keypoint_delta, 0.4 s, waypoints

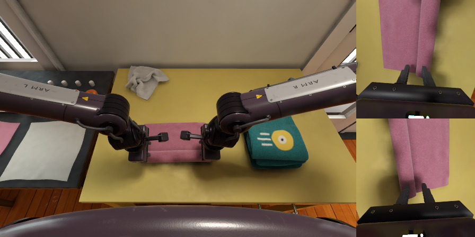R 91 583 260, -11 96 24, 0 -24 97, 33. L -113 584 255, 10 96 24, 0 24 -97, 33. Base. Head 0 56. Camera 1416, 0 83 56, 100 0 0

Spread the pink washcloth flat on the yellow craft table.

R493509647503494438503521441 L506508643499494435500521438 B500500500
